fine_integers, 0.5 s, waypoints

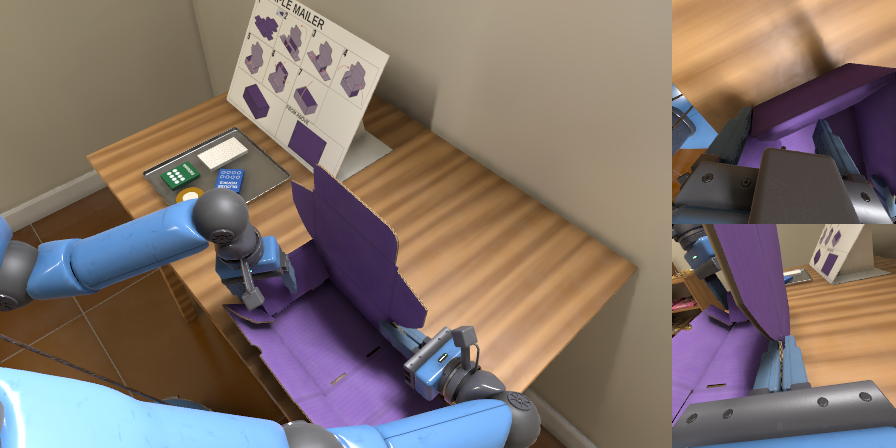R 513 -155 55, -2 98 -20, 100 3 0, 6. L 403 39 52, 19 -2 -98, 81 -57 17, 78. Base. Camera 203 -388 774, 41 49 -77, 76 -64 0
51347,-15495,5528,-13375,-13706,-10884,617,40267,3891,5248,26782,14029,2425,7823,0,0,0

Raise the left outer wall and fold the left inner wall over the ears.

51372,-15636,5388,-13607,-13810,-10668,0,42868,5202,4459,30475,4930,2548,6585,-20,-14,-2
